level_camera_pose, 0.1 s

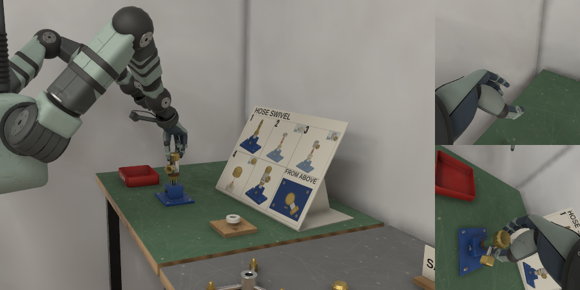R -127 306 1346, 0 100 -1, 45 1 90, 41, tips 12 13 104, 20 66 106, 6 66 106, -9 34 55. L -178 245 1680, 62 78 1, 2 0 -100, 34, tips 13 -7 105, 13 -71 105, 5 -37 63, -9 -34 55. Base. Camera 442, 0 20 98, 100 -1 0
R468577587500600499545501590041t500500500i500500500m500500500r500500500 L455561670562578501502500400034t500500500i500500500m500500500r500500500 B500500500

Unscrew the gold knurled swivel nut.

R468576587500600500581500558040r500500499 Lm501500499
